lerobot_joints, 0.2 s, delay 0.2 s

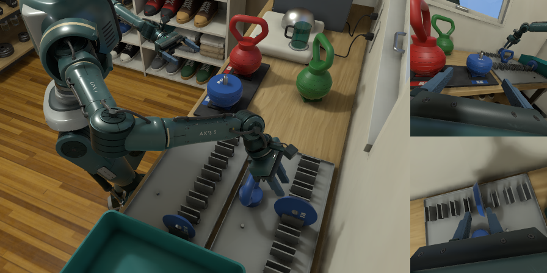R joints 102 80 -113 86 68 -57 -126, 507 -589 983, 42 -32 -85, -62 -78 -1, 34. L joints 11 59 -49 126 -12 1 -124, 392 81 972, 55 -83 -11, -83 -56 -1, 110. Torso joints 434. Base. Camera 189 -1044 1712, 17 67 -72, 97 -24 0
{"right_j1.pos": 102.0, "right_j2.pos": 79.6, "right_j3.pos": -113.1, "right_j4.pos": 85.8, "right_j5.pos": 67.9, "right_j6.pos": -57.2, "right_j7.pos": -126.3, "right_grip.pos": 31, "left_j1.pos": 11.1, "left_j2.pos": 59.5, "left_j3.pos": -48.8, "left_j4.pos": 126.0, "left_j5.pos": -11.7, "left_j6.pos": 1.1, "left_j7.pos": -123.9, "left_grip.pos": 100, "t1.pos": 434.0, "forward.pos": 0.0, "left.pos": 0.0, "turn_left.pos": 0.0}

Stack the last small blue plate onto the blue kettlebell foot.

{"right_j1.pos": 100.6, "right_j2.pos": 78.3, "right_j3.pos": -113.5, "right_j4.pos": 83.6, "right_j5.pos": 68.1, "right_j6.pos": -55.6, "right_j7.pos": -127.1, "right_grip.pos": 31, "left_j1.pos": 11.2, "left_j2.pos": 59.5, "left_j3.pos": -48.9, "left_j4.pos": 126.0, "left_j5.pos": -11.8, "left_j6.pos": 1.2, "left_j7.pos": -123.8, "left_grip.pos": 100, "t1.pos": 434.0, "forward.pos": 0.0, "left.pos": 0.0, "turn_left.pos": 0.0}
